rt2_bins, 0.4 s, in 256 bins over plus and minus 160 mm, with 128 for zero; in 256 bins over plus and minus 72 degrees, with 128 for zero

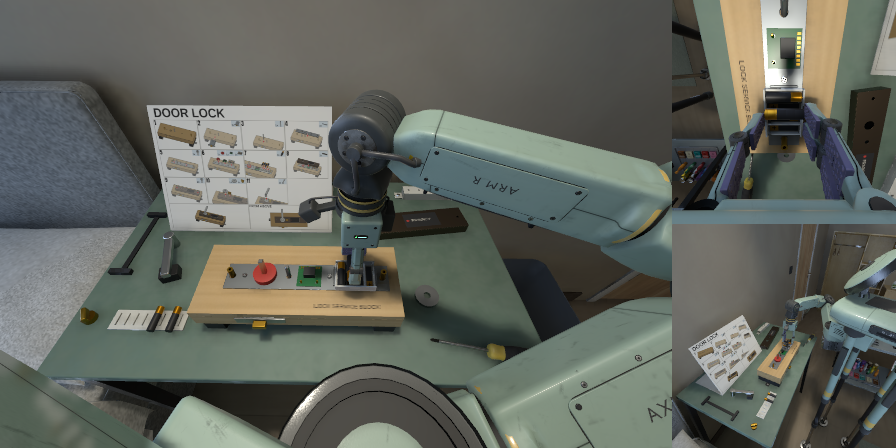R 486 98 142, 0 1 -100, 94 35 0, 49. Base. Head 22 48. Camera 229 29 534, 62 25 -74, 37 -93 0

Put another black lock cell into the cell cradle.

0 128 128 122 127 128 128 171 128 128 128 128 128
